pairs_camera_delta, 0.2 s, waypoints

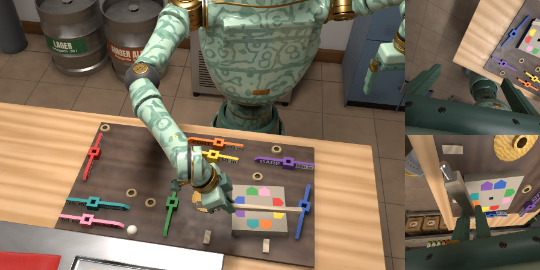R 70 181 1145, 48 57 67, -9 -73 68, 11. L 466 -118 1104, 1 67 74, -100 7 -6, 110. Base. Camera 1890, -1 -68 -74

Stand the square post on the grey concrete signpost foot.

R: position x=+25 y=-43 z=-12 rotation rx=-2.9 ry=-19.5 rz=-1.6 grip=-11 | L: position x=+0 y=+0 z=+0 | base forward=+0 left=+0 turn_left=+0.0
